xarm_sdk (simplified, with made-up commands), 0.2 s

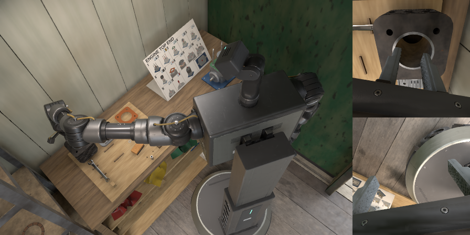R 106 -322 537, 0 0 -100, -97 26 0, 110. L 386 746 1011, 1 0 -100, 97 25 1, 32. Base. Camera -460 336 2332, 52 -8 -85, -29 -95 -9
right.set_servo_cartesian([106.0, -322.2, 537.2, 180.0, -0.1, -105.0])
right.set_gripper_position(850)
left.set_servo_cartesian([386.2, 746.3, 1010.8, 179.7, 0.0, 104.5])
left.set_gripper_position(247)
base.move(0.0, 0.0, 0.0)

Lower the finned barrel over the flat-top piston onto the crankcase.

right.set_servo_cartesian([106.1, -322.3, 537.2, 180.0, -0.1, -105.0])
left.set_servo_cartesian([390.2, 745.4, 1001.6, 179.7, 0.0, 104.2])
